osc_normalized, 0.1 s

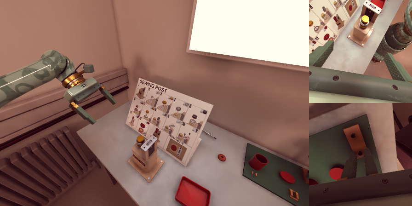R 379 -620 35, 0 0 -100, -67 -74 0, 17. L 504 209 261, -19 -62 -76, -96 29 0, 110. Base. Camera 172 3 542, 81 3 -59, 3 -100 0

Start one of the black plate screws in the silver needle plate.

[0.002, -0.003, -0.006, 0.000, 0.000, 0.000, 1.00, 0.000, 0.000, 0.000, 0.000, 0.000, 0.000, -1.00, 0.000, 0.000, 0.000]
